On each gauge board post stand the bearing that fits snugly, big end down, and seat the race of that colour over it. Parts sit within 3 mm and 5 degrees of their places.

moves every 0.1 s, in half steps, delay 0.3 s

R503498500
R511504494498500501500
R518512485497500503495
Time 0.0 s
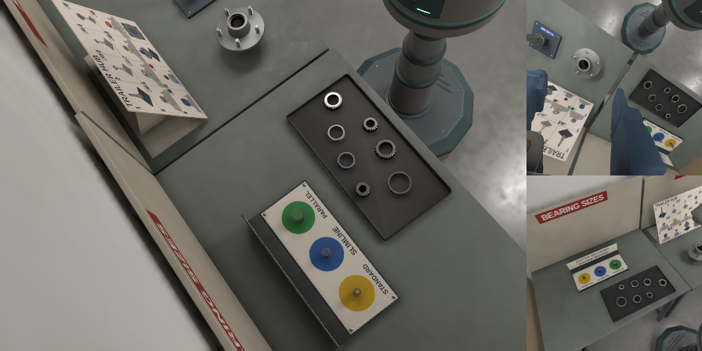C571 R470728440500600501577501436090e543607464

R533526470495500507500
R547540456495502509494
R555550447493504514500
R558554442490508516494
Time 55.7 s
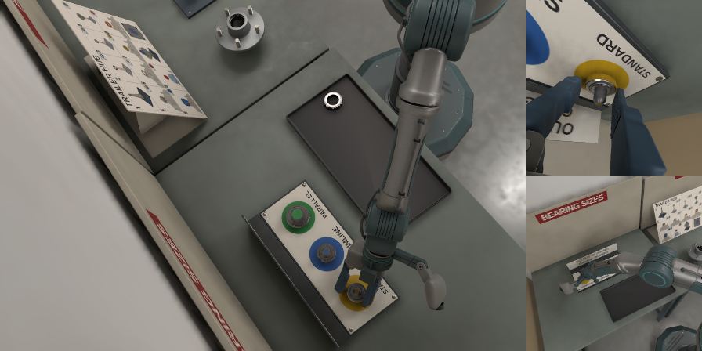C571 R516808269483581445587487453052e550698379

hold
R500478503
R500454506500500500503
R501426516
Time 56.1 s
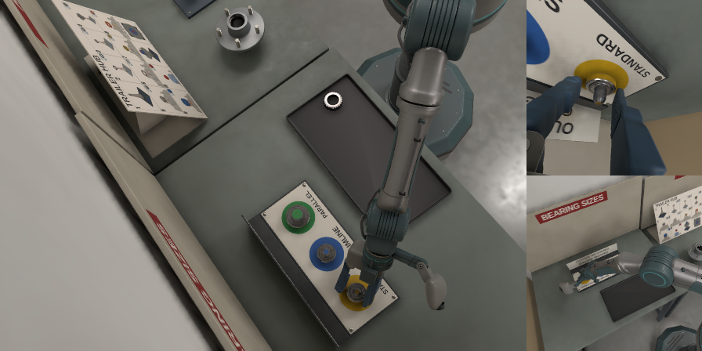C571 R516808269483581445587487453052e550698379

R503414535500500500513
R503416562500502500500
R502430588500504500513
R502444602
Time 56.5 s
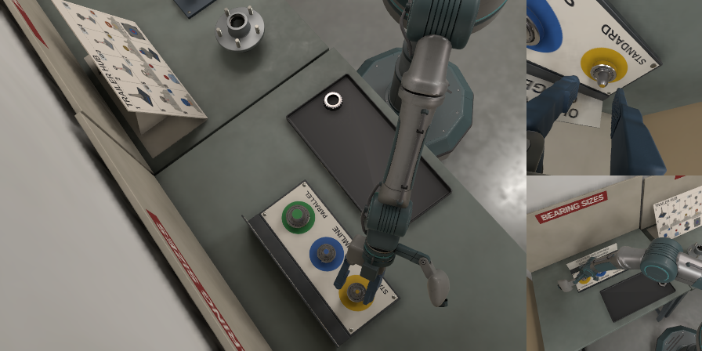C571 R516797271483581444588487454059e550689380

R503450605503504500510
R504454602
R504458593503504500500
R502468571501504499500
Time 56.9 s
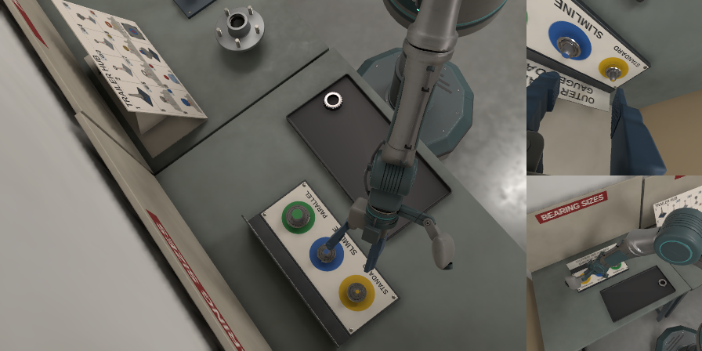C571 R517783289481581444587487452082e550664387

R500480548
R499492524
R499496510501502501500
hold
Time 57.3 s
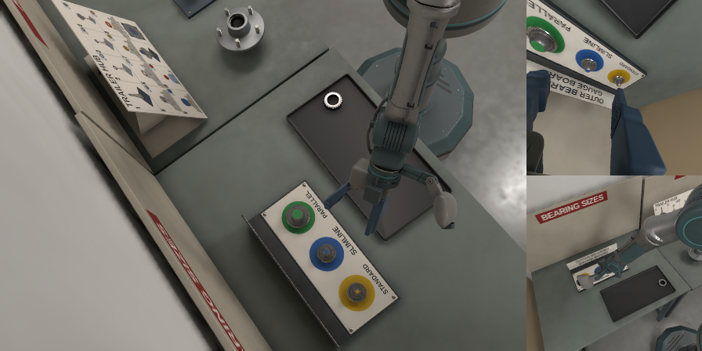C571 R518775305481581445586486450088e551647395

R501496504500500500500
hold
hold
hold
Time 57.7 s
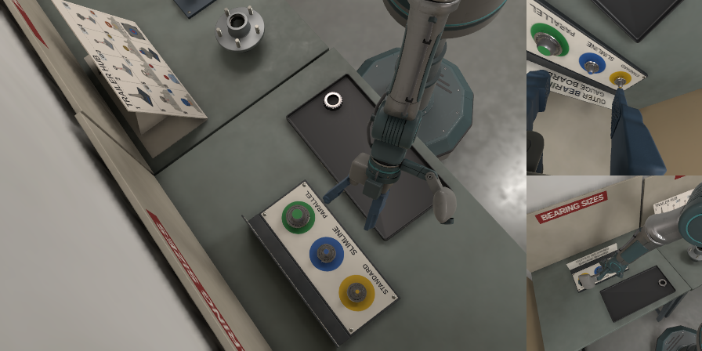C571 R518775307480581445585487449088e551645396

hold
hold
hold
hold
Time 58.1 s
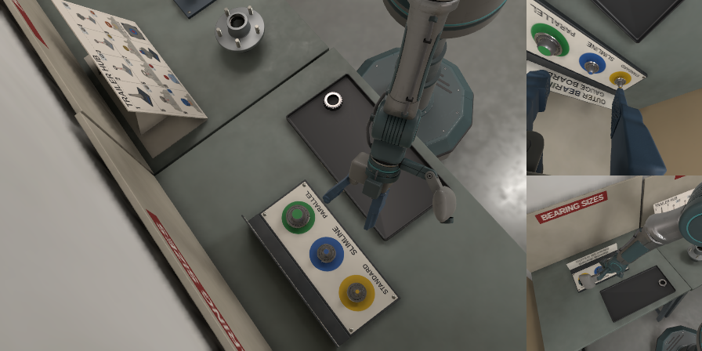C571 R518775307480581445585487449088e551645397

hold
hold
hold
hold
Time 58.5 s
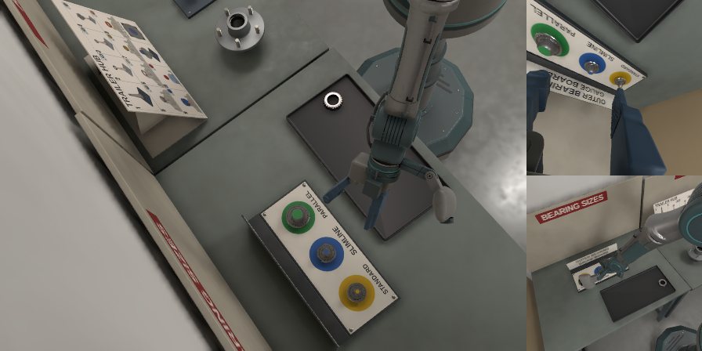C571 R518775307480581445585487449088e551645397

done
